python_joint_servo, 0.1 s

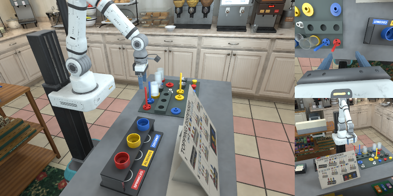R joints -2 11 126 0 43 -6, 452 11 213, 0 0 -100, 14 -99 0, 74. Torso joints 546. Base. Camera 799 -819 690, -31 78 -54, 94 33 -6
arm.servo_j([-0.027, 0.192, 2.199, 0.001, 0.753, -0.113])
arm.gripper.move(0.074)
torso.move(0.546)
base.move(0.000, 0.000, 0.000)

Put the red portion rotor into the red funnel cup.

arm.servo_j([-0.123, 0.197, 2.207, 0.012, 0.741, -0.027])
